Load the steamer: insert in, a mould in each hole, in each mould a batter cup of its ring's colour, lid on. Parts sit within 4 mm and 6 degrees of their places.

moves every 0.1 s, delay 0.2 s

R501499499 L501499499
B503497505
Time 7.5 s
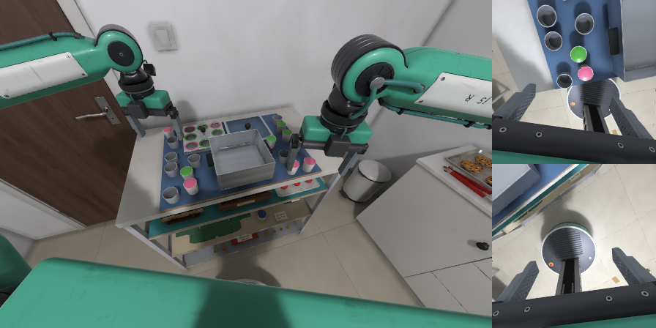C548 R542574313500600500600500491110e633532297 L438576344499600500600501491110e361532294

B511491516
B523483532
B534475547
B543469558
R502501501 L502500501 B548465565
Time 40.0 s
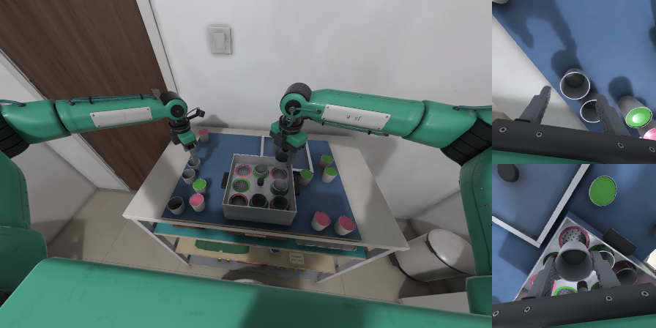C548 R532605351500600500563500423053e617547311 L444619368500600500564500423067e372546310

hold
R500509500 L501507498
R500519500 L501515498
R501527500 L501520498
R501528499 L500519499
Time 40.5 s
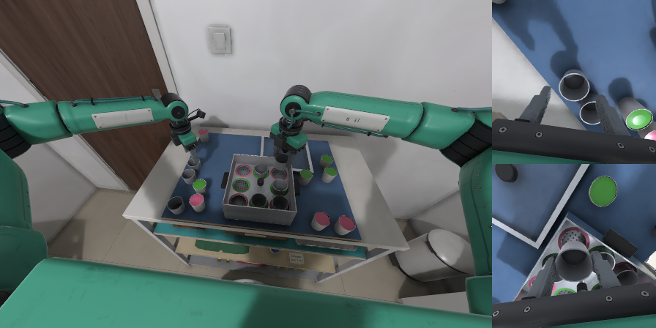C548 R532608352500600500563500423053e618548312 L444621368500600500564500423067e372547310

R501527499 L500517499
R500522498 L501512499e504504504
R500514499 L501508499e506501505
R501508499 L501504499
hold
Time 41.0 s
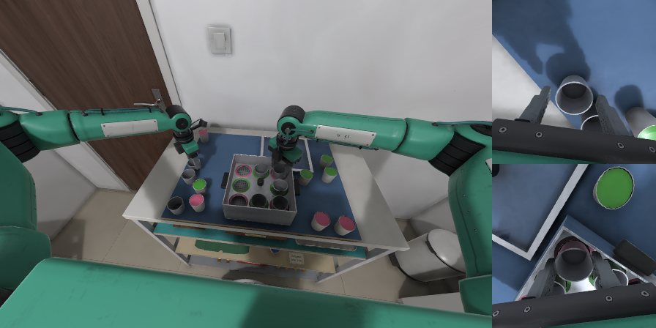C548 R532621352500600500563500423053e617556312 L444630367500600500563500423067e373551311

hold
R500499498500500500510 L500498499500500501483
R500500499500500500504
L501499499500500500500
hold
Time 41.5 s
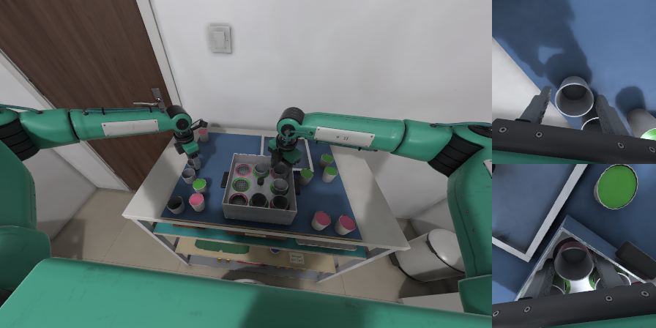C548 R532622351500600500564500423060e617556312 L444630367500600500563500423055e373550311

R501497499 L501497499
R501484499e499490500 L500488499e502501502
R502470499e501483500 L501475498e500490499
R505460499e502480498 L503461495
R511459498500500500505e506481495 L507451491
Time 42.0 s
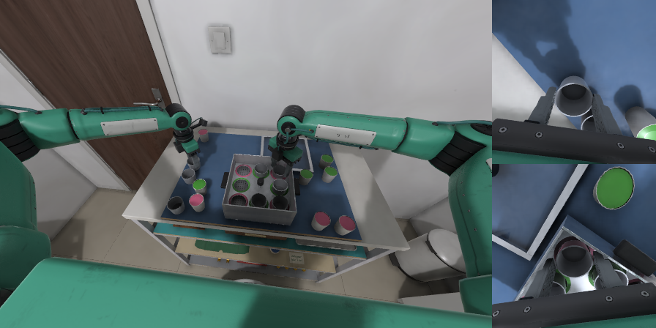C548 R533617352500600500563500423057e618553311 L444627367500600500564500423052e373549311

R526469498 L515449485500500500497
R541485498 L522454478
R549499498 L530463471
R548509499 L536472466
R537521499 L539483462
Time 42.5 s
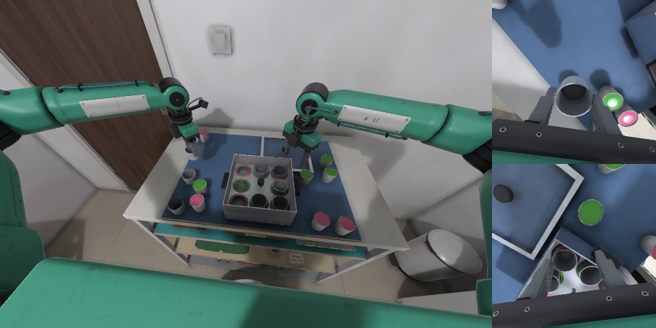C548 R545605352500600500563500423062e625548306 L452605361500600500564500423052e373541310

R524529499 L540490460e520488513
R512530499 L540496459
R505523499e500508500 L540498459
R502512499 L541500459
L540503460
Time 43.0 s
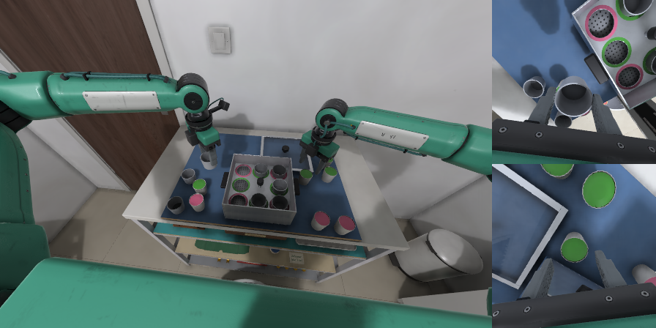C548 R560617352500600500563500423062e636554297 L472597341500600500564500423052e381533315

L537507462
L533511467e534498517
L524515476e527501513
L514517485
L505511493
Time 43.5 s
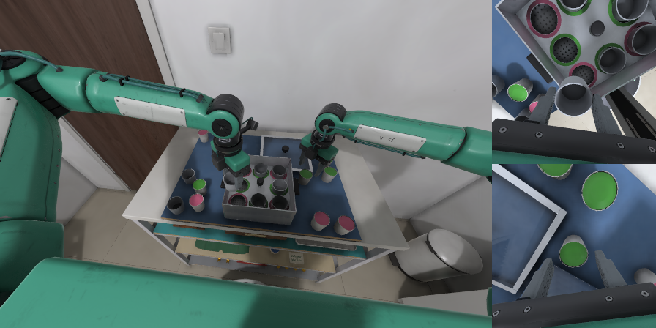C548 R560619352500600500563500423062e636554297 L492601322500600500564500423052e399531325

hold
R499499499
hold
hold
hold
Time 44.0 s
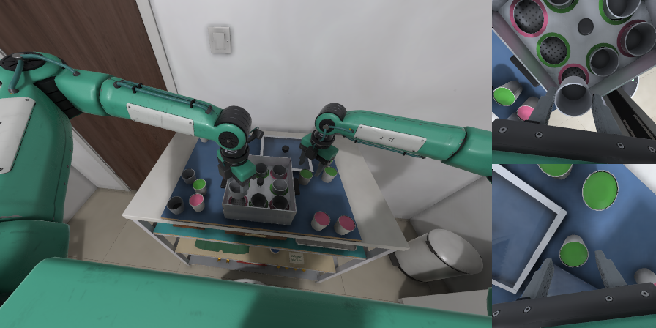C548 R560619352500600500563500423062e636554297 L494605319500600500564500423052e403532328

R499499499 L498500499
R498499499
hold
L499499500
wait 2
L500509498
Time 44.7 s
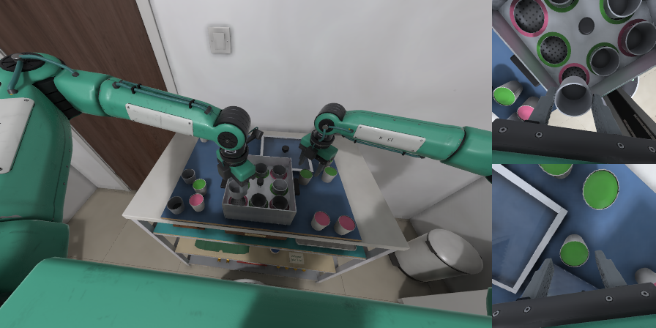C548 R560619352500600500563500423062e635554298 L494605320500600500564500423052e403532328

L500519497
L500526498
L500528499
L500526499
L499521499
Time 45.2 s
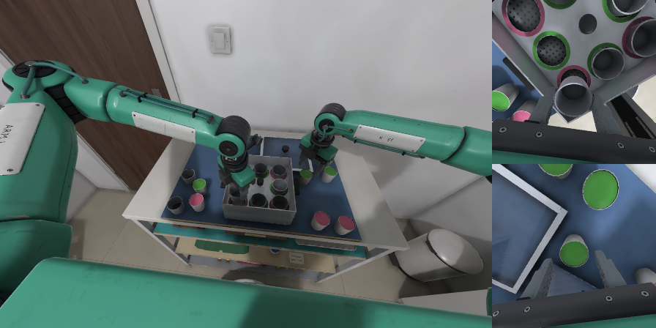C548 R560619352500600500563500423062e635554298 L494612319500600500564500423052e404536329

L500514499e503505502
L500508499500500500505e503501501
Le501502501
hold
hold
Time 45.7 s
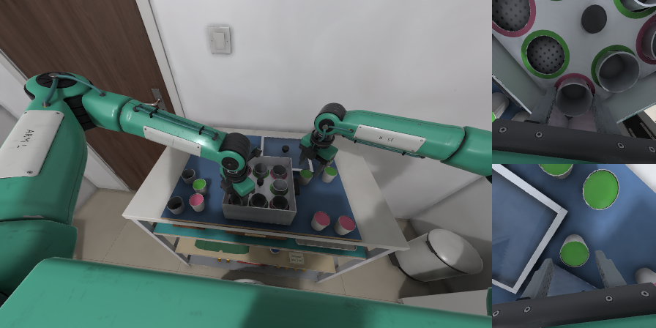C548 R560618352500600500563500423062e636554298 L494622319500600500564500423053e405541330

L499498499
L499485499
L499470499
L496461501
L491460504
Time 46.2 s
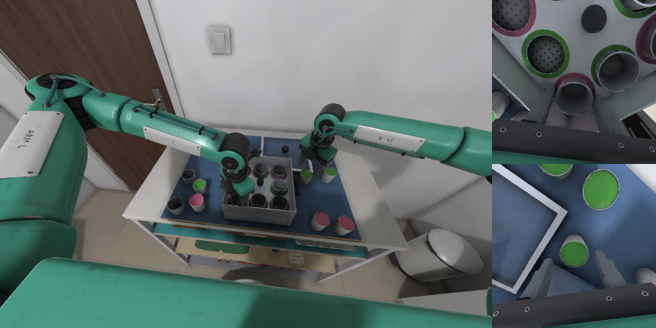C548 R560619352500600500563500423062e635554297 L494621319500600500564500423057e405541330

L478470512e474486485
L465483521e463495481
L458493525e459504479
L456498526500500500510e461507478
L457500525e465509478
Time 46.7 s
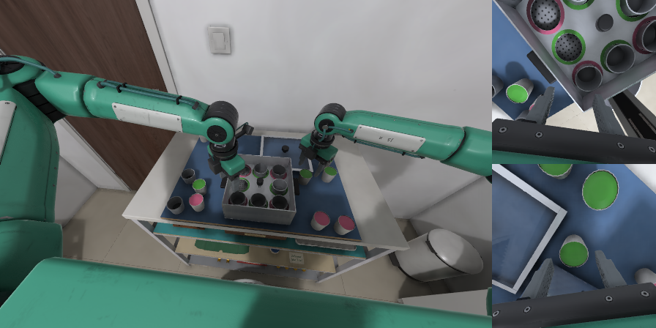C548 R560619352500600500563500423062e635554298 L485604325500600500564500423057e393533323

L459500525e467508478
L459501525e472508479
L458502525e473510479
L459507525e477510481
L461513524
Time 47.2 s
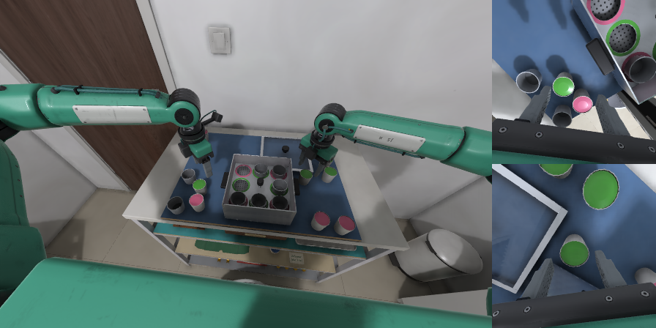C548 R560619352500600500563500423062e636554298 L463604338501600499564499423067e374537310

L468520520
L475526515
L485526509
L494521503
L499511500
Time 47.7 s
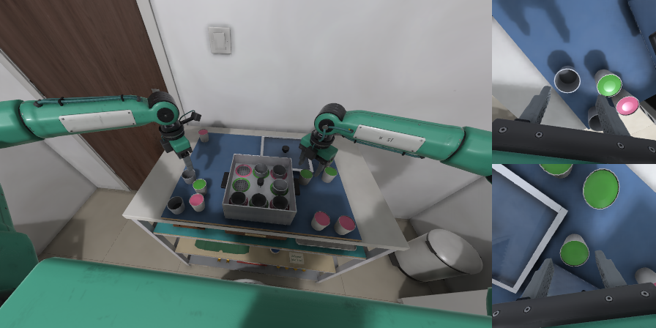C548 R560619352500600500563500423062e636554298 L444613350500600499563499423067e365543302

hold
hold
hold
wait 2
L502499498
hold
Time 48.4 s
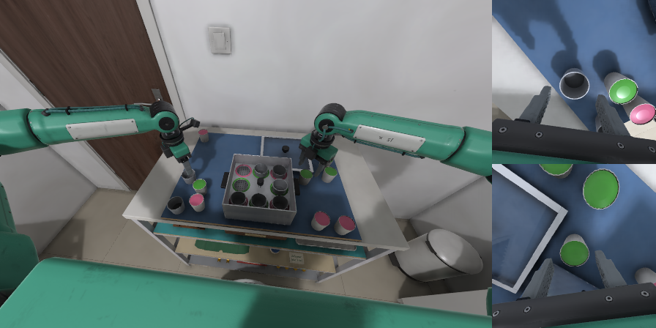C548 R560619352500600500563500423062e636554298 L442619351500600499563500423067e365546302

hold
hold
L500510499
L500521499e504505505
L500525499
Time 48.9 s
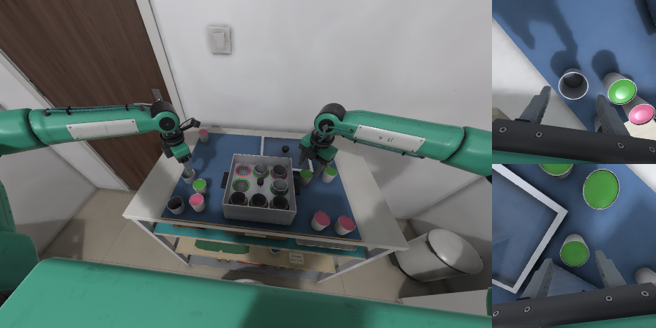C548 R560619352500600500563500423062e636554298 L443619351500600500563500423067e365546302

L501521499501500500500
L500516498
L500509499
L500503499
hold
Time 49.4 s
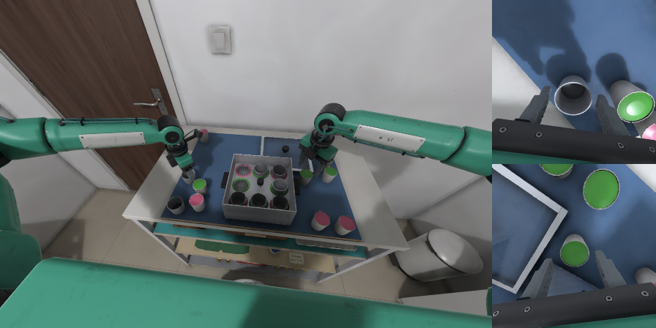C548 R560619352500600500563500423062e636554298 L443630351500600500563500423067e366549304

hold
L500499499500500500483
hold
hold
hold
L501493499
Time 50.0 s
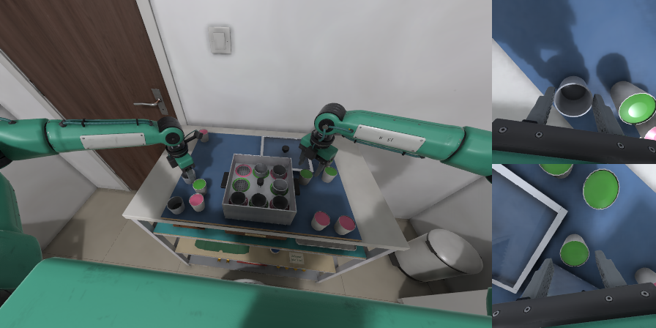C548 R560619352500600500563500423062e636554298 L443631351500600500563500423052e366550304

L501481499
L501469498
L503459497500501500500e500484498
L509454496500502500497e503482501
L516454495500503500500e509480506
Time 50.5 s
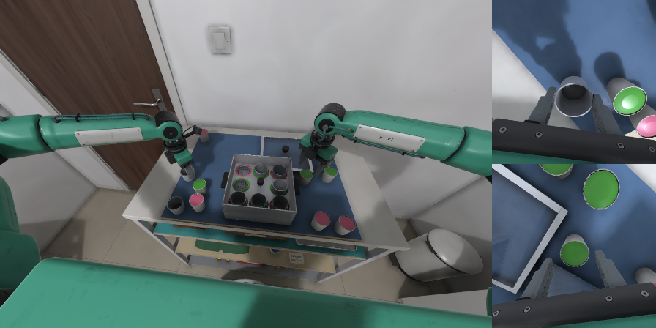C548 R560619352500600500563500423062e636554297 L443624351500600500563500423052e365548303

L524460492500503500500
L533465490500503500500
L540474488500504500500
L544483487500504500500
L546490486500503500500e534487525
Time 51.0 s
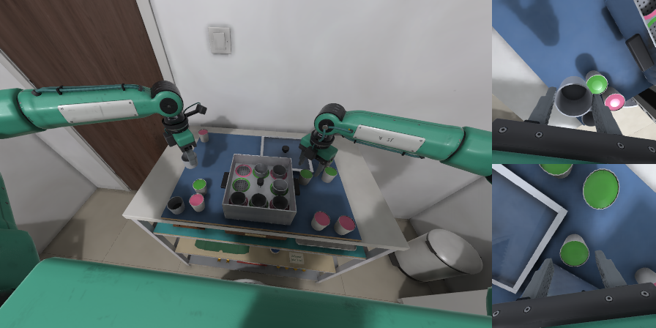C548 R560619352500600500563500423062e636554298 L455601348500600500559500419052e372536308

L548495485500503500500
L548498485500503500500
L548500485500503500500
L545503486500503499500e541497521
L540509488500504499500e538499518
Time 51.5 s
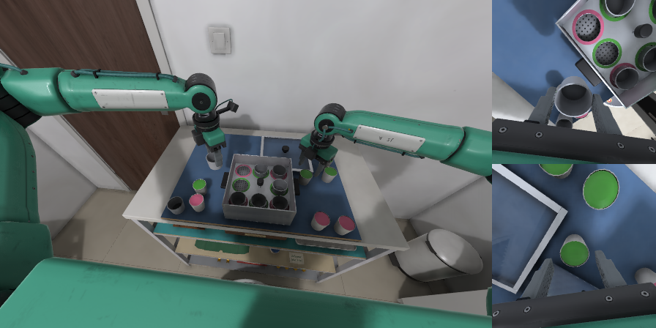C548 R560619352500600500563500423062e636554298 L480597341499600500554501416052e392532322

L530514491
L516518494500502500500
L505516497500502500500
hold
hold
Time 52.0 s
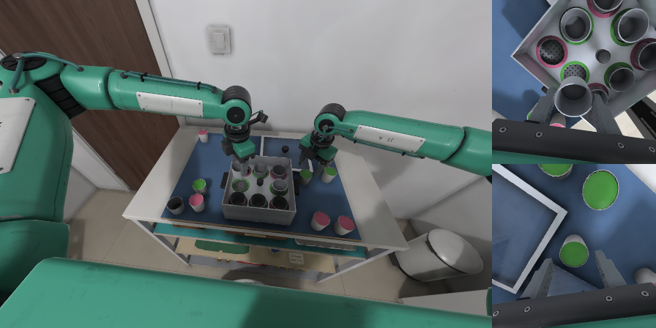C548 R559619352500600500563500423062e635554298 L495603337499600500550500413052e404533328

hold
hold
hold
hold
L498500500
hold
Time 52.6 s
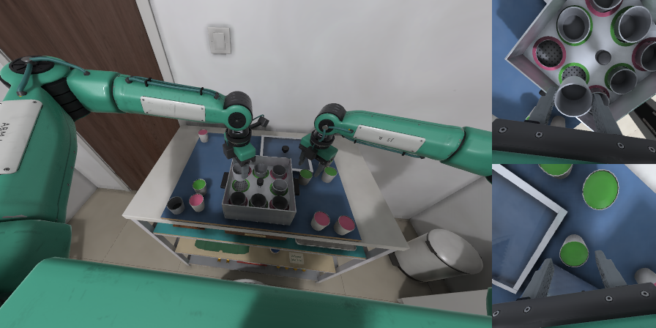C548 R560619352500600500563500423062e635554297 L496605337500600500549500413052e404534328

hold
hold
L500509498
L501519497
L500526498
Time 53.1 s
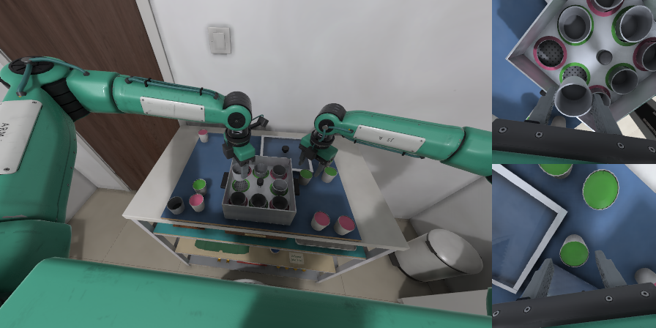C548 R560619352500600500563500423062e635554298 L496606337500600500549500413052e404534328

L500528499
L500527499
L500522499e503511503
L499514499e503507502
L499508499500500500505e501504501
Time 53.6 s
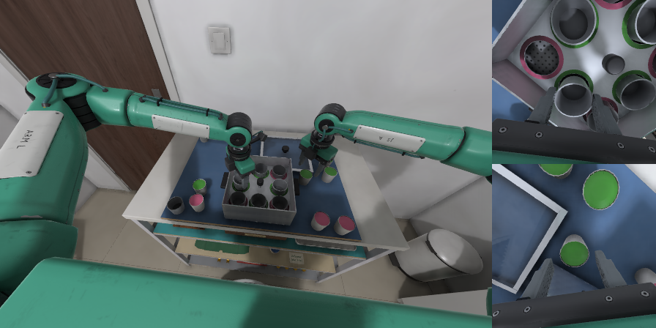C548 R560619352500600500563500423062e636554297 L496620336500600500549500413052e405541330

hold
hold
hold
L500497499
L500485499
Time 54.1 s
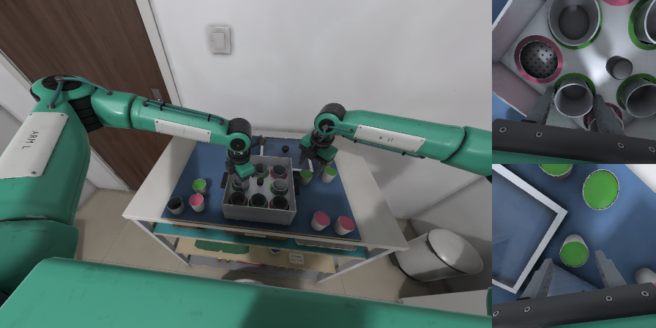C548 R560619352500600500563500423062e635554297 L496623336500600500549500413057e406543331

L499470499
L495460497500499499500
L490457495500498500500e487478491
L476465491500498500500e477482486
L463476488500497500500e463488480
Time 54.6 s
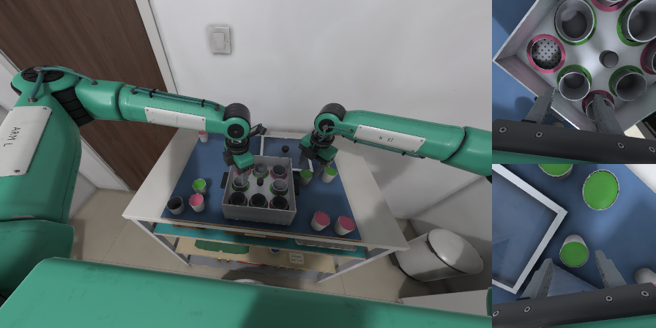C548 R560619352500600500563500423062e635554297 L495610336500600500550500413057e404538329

L454488486500497500500
L451495485500497500510
L452499484500497500500
L452500485500496501500
L452502485500496501500e459508465
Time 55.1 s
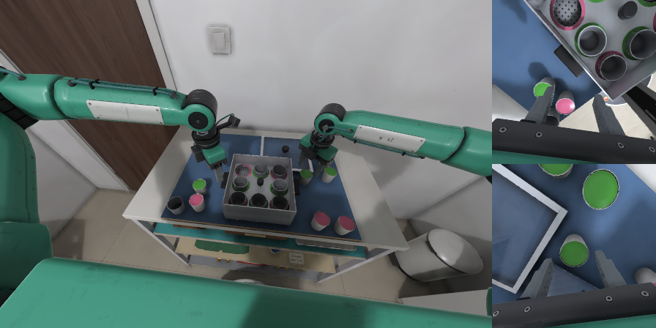C548 R560619352500600500563500423062e636554298 L474601329501600500555500416067e385533318

L452505484500497501500e458510461
L454511485500497500500e462515460
L457517486500497500500
L465525488500497501500
L474530491500497501500
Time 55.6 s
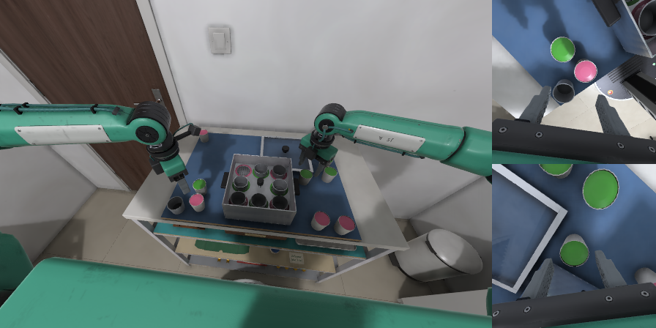C548 R560619352500600500563500423062e636554298 L449605321501600500560500420067e362539297

L485528495500497501500
L494522498500497501500
L499512499
L501504499500500500500
L501499499
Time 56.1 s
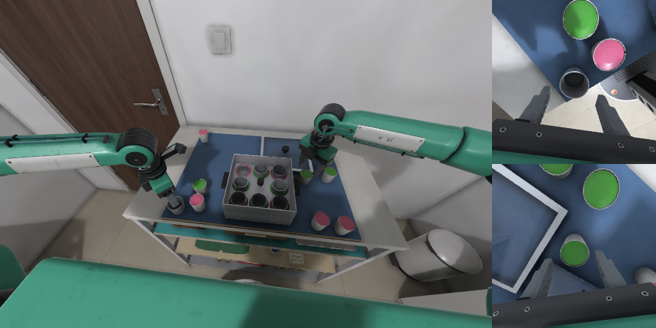C548 R560619352500600500563500423062e636554298 L439619318500600500564500423067e353548286

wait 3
L501499499
hold
L501499499
hold
hold
L501510499
L501521499
L500524499e503505506
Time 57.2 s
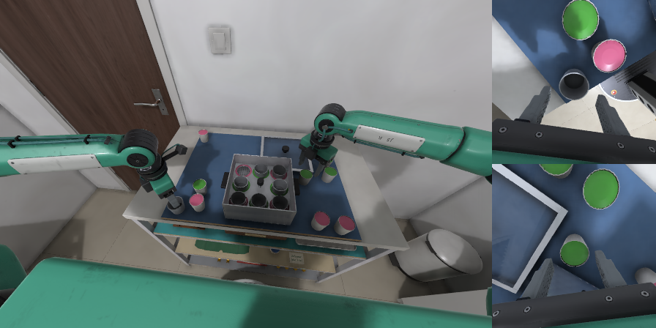C548 R560619352500600500563500423062e636554298 L440619318500600500564500423067e353548286

L500521499
L500515499
L500509499
L500504499
hold
